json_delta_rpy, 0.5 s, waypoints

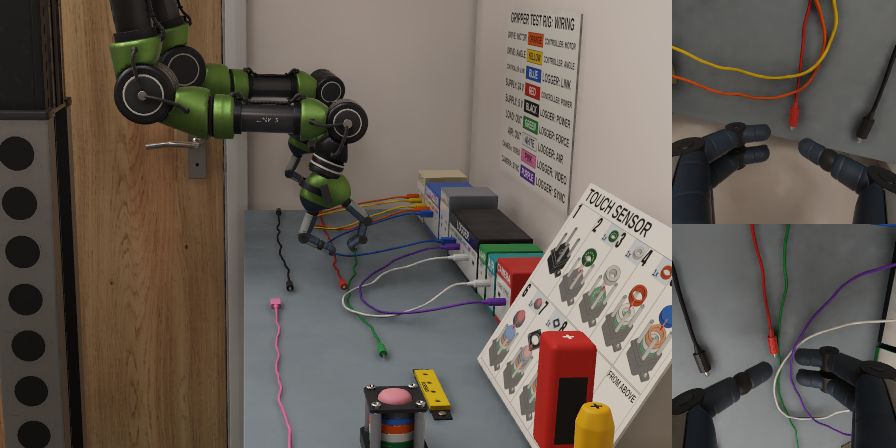R 468 -240 68, 29 -1 -96, 96 0 29, 21, tips 0 -20 130, 12 18 131, -12 19 131. L 466 350 69, 25 7 -97, -97 0 -25, 26, tips 0 22 129, 12 -21 131, -12 -21 131. Base. Camera 301 -1925 527, 9 97 -23, 100 -9 1

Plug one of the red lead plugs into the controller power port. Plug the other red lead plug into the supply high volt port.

{"right": {"position": {"x": -7.6, "y": 4.7, "z": -60.4}, "rotation": {"roll": 0.9, "pitch": 16.5, "yaw": 0.1}, "thumb": {"thumb_x": 0.0, "thumb_y": -0.3, "thumb_z": -0.2}, "index": {"index_x": 0.0, "index_y": -0.1, "index_z": -0.7}, "middle": {"middle_x": 0.0, "middle_y": 0.3, "middle_z": -0.1}}, "left": {"position": {"x": 2.0, "y": -6.4, "z": -61.9}, "rotation": {"roll": -3.7, "pitch": 14.3, "yaw": -0.5}, "grip": 0.22, "thumb": {"thumb_x": 0.0, "thumb_y": 0.6, "thumb_z": -0.1}, "index": {"index_x": 0.0, "index_y": -1.0, "index_z": 0.0}, "middle": {"middle_x": 0.0, "middle_y": -0.7, "middle_z": 0.0}}, "base": {"forward": -0.1, "left": 0.0, "turn_left": 0.0}}
